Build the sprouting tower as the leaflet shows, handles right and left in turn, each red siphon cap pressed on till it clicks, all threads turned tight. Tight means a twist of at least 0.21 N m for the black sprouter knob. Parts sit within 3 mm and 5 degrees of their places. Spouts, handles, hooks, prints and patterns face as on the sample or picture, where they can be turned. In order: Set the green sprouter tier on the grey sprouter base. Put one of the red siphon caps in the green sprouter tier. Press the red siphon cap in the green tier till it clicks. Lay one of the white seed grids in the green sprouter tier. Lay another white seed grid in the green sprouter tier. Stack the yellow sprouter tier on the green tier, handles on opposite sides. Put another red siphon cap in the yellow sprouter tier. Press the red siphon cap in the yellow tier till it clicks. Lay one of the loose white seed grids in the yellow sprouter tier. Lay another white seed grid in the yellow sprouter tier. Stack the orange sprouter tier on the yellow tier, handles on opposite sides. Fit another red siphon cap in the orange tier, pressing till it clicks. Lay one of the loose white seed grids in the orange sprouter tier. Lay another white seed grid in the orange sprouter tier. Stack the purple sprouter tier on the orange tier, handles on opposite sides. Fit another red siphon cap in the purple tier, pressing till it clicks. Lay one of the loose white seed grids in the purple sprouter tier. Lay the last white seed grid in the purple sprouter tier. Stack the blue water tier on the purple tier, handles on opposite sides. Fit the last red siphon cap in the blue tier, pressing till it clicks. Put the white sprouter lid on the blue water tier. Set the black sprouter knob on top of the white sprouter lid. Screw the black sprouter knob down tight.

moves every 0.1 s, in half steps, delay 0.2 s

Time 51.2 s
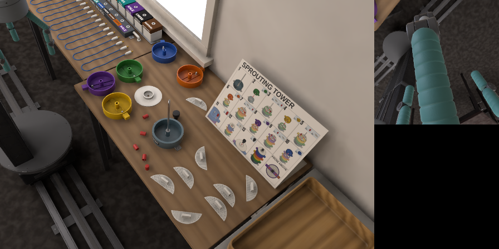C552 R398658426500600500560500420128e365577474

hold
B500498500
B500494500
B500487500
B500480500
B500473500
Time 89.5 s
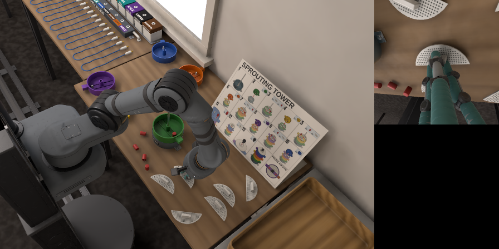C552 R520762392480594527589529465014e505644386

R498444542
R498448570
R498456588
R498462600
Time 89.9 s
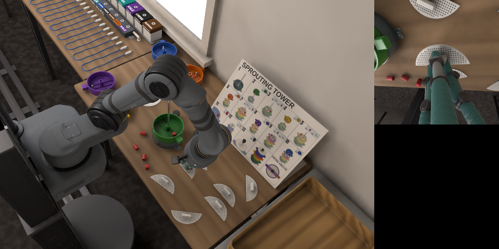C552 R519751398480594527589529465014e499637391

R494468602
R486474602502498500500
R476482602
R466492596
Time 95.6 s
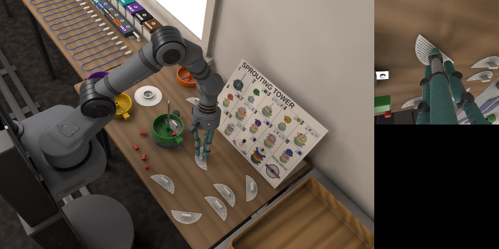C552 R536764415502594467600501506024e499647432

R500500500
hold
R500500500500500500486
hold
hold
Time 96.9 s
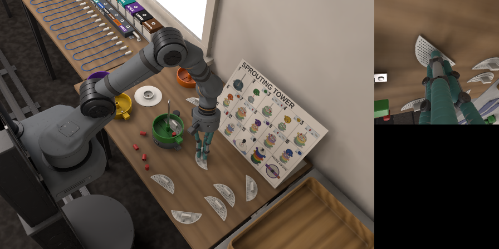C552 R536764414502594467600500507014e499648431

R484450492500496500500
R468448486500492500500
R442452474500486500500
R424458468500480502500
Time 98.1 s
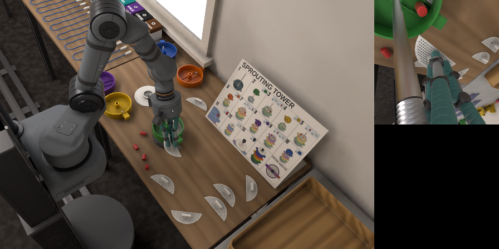C552 R503742415515595472590499544014e458625429

R482506568500482500500
R488504548500488500500
R494502524502494500500
hold
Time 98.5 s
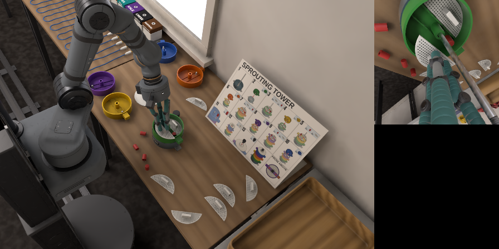C552 R496743432520594473580501560014e449626437

hold
hold
R500510498
R498522498500502498500
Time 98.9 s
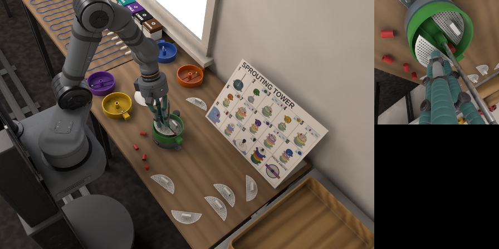C552 R495743435520594474579500562014e449626438

R498530498
R496532498
R498532498
R500532500
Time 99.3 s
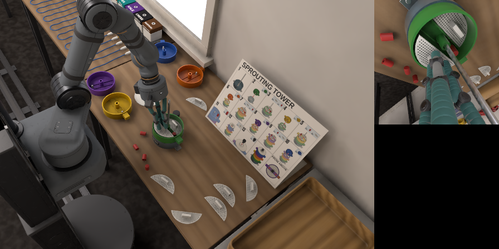C552 R495748435521594474579500561014e451628440

R500522502
R500512502
hold
R500504500
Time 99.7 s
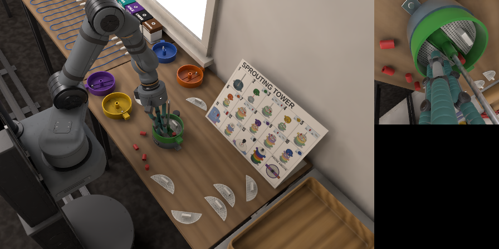C552 R495754435521594474579500561014e455632442

hold
hold
R500502500500500500510
R500502500500500500507
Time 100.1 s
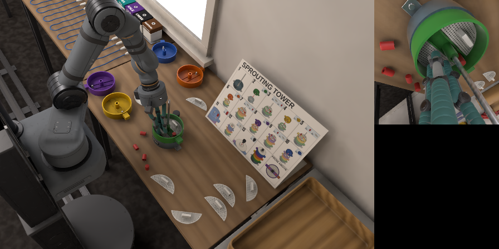C552 R495754435521594474579500561014e455632443

hold
hold
hold
hold
hold
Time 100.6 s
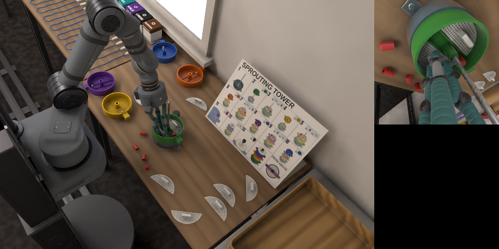C552 R495754435520594474579500561019e455632443

R498494502
R496484504
R494472506
R494464510
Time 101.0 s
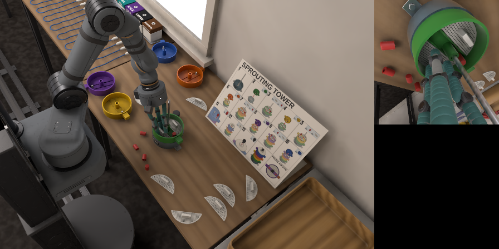C552 R494754435521594474579500561021e455632443

R492456512
R486454516
R474464532504502502500
R462476550508504506500
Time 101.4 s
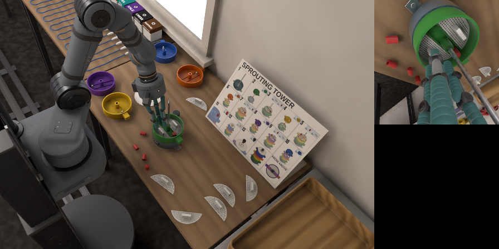C552 R493745437521594474579499561021e449627440

R452500564512508508500
R444520574516508510500
R440532578516508510500
R440534580516510512500
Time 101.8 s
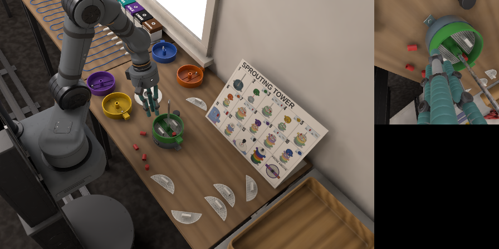C552 R484742448516596479582498558021e442625440

R440536580516510512500
R442536578518508512500
R442534576518508512500
R446530570516508510500
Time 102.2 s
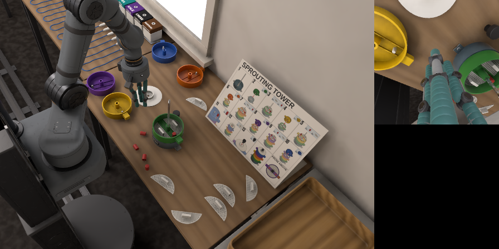C552 R471749465508599489585499552021e441627447

R460524554512506508500e494518524
R472518538508504508500
R486510520506504504500
hold
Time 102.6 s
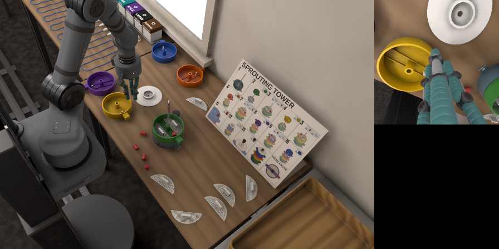C552 R461755479501600498588500547021e440631454

hold
hold
R500516500500500500503
R500530500
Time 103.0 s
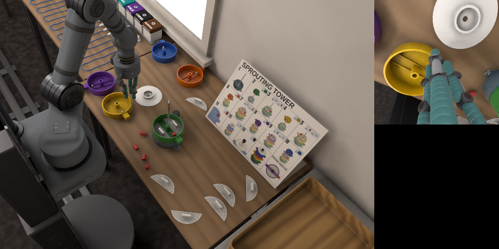C552 R460756480500600500589500546021e440632455

R500534500
R500530502
R500528500
R500524500
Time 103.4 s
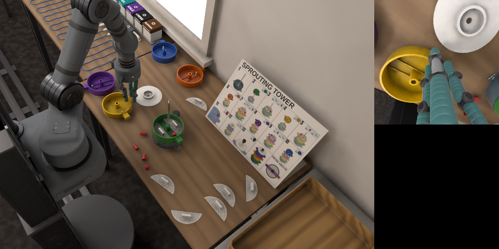C552 R460761480500600499589500546024e442635458

R500514500
R500504500
hold
hold
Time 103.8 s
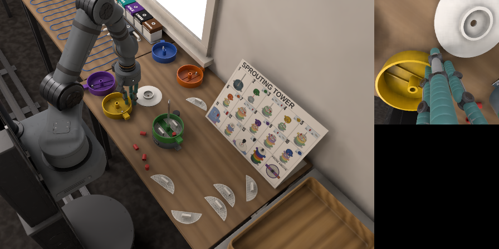C552 R460765480500600500589500546024e444638461

R500500500500500500476
hold
hold
hold
hold
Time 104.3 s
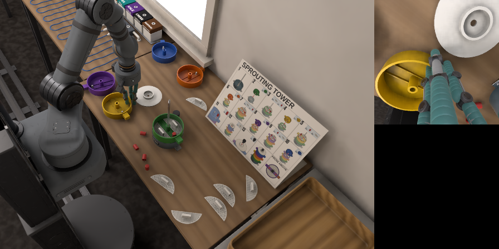C552 R460765480500600500589500546017e444638461

hold
hold
hold
R500496500
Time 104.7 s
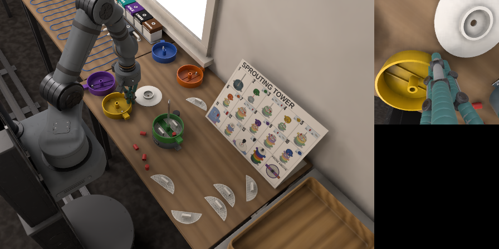C552 R460766480500600500589500546008e444638461

R500486500
R500474500
R500462500
R502448496500508502500
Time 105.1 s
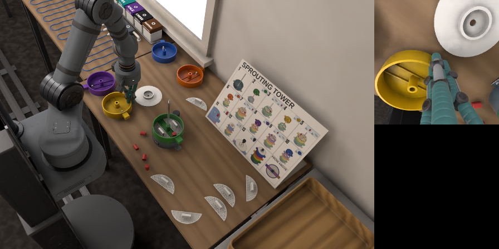C552 R460764480500600500589500546007e444637461

R506434488500522502500
R512420476500542500500
R520410464500564500500
R524408456498578502500
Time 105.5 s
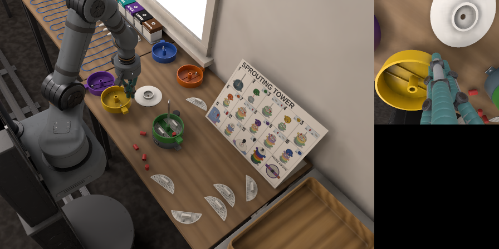C552 R461753479500600500592500540007e439630453

R526410454498584502500
R528412456498586500500
R526416456498584500500
R526420454498584500500
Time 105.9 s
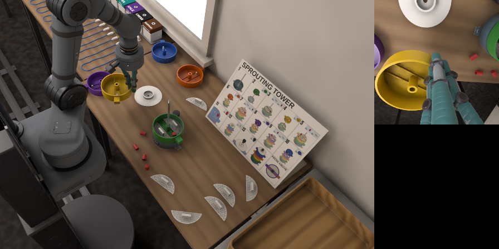C552 R465734471500600501599500487007e432623438

R528424454498586502500
R526432454498586502500e482496484
R526442454498586500500
R526454454498584500500
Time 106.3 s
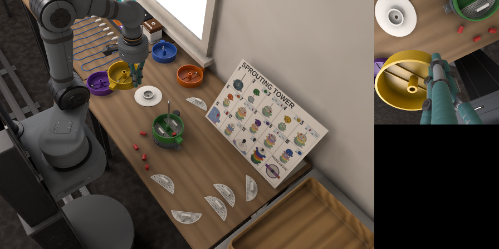C552 R471716461500600501573500432007e426621429

R528468454498584500500
R528482454500584502500
R526494454500584500500
R526502454498584500500
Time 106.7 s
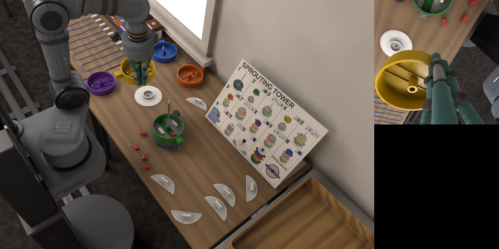C552 R476706451500600500519500402007e424621426

R526506456498584500500
R526504456500584500500
R524504456500584500500
R522504458500576498500
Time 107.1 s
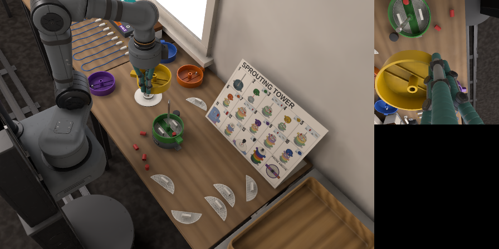C552 R482706442500600500457500410007e426621426

R520504466498564498500
R514502478498542500500
R506500490500520500500
hold
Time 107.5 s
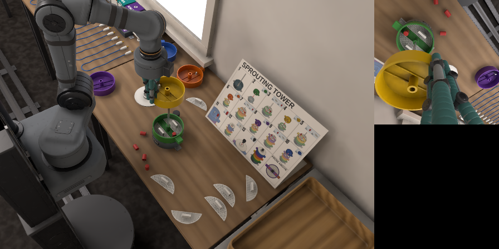C552 R487707433500600500415500447007e429621426

hold
hold
hold
R500506502500498500500
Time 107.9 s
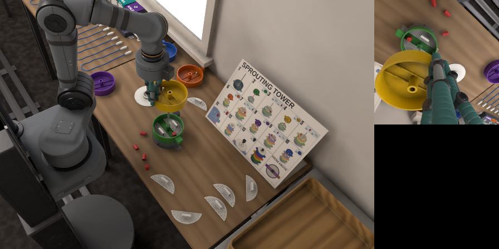C552 R487707432500600500411500455007e430621426

R500512502502496498500
R500514502
R500512500
R500514498
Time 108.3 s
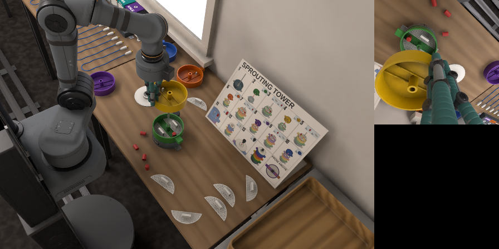C552 R488708432500600500411500454007e430621426

R500518500
R500518500
R500514500
hold
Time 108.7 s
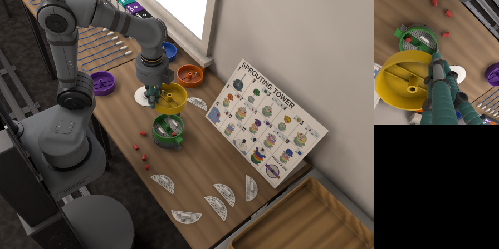C552 R488711432501600501412501453007e430621426

R500502500
hold
hold
R500530500
R500562500
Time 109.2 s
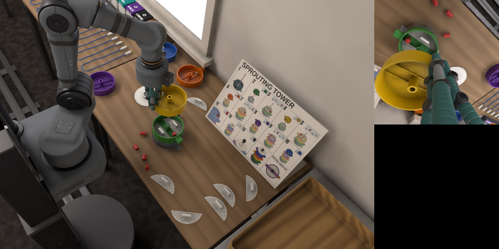C552 R487713432501600501411501453007e431621426

R500588500
R500598500
R498596500
R500586500
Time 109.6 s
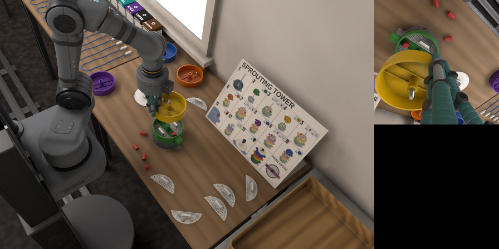C552 R488725432500600500412500453007e436621426

R500564500e540524506
R500544500
R498522500
R500510500
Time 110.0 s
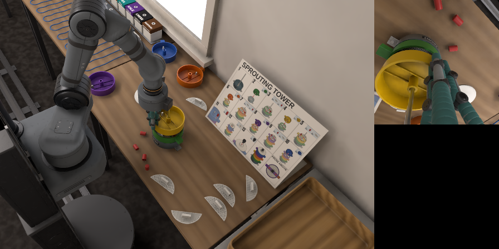C552 R487744432500600501411500454007e448625428

hold
hold
R500500500
hold
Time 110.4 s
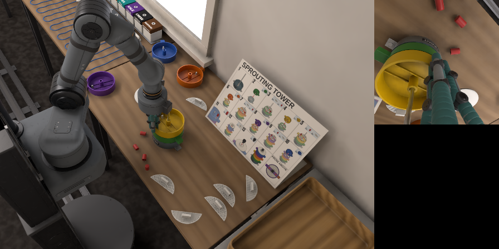C552 R487747432501600501411501454007e450627428

R500500500500500500513
hold
hold
hold
hold
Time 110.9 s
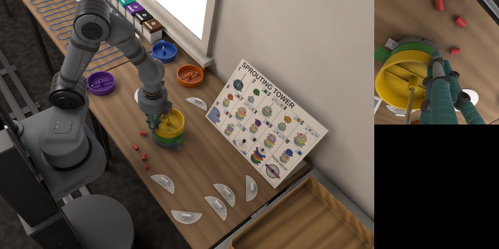C552 R487747432501600501411501454017e450627428

R500492500
R500484500
R500472500
R500462502
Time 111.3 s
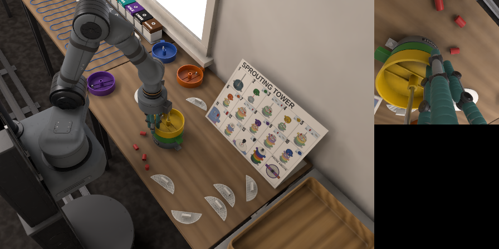C552 R487746432501600501411501454020e449626428

R500454502
R498452496498500502500
R490470478492500502500
R484498458486500502500
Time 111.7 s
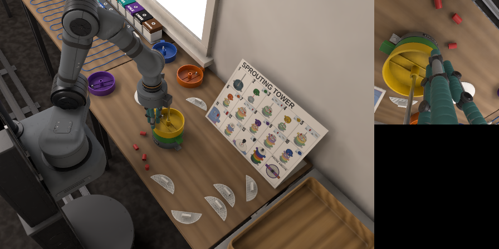C552 R487737432501600501411501454020e444624428

R478542446482500502500
R478574442482500502500
R478588444482500502500e554532502
R480586450484500500500
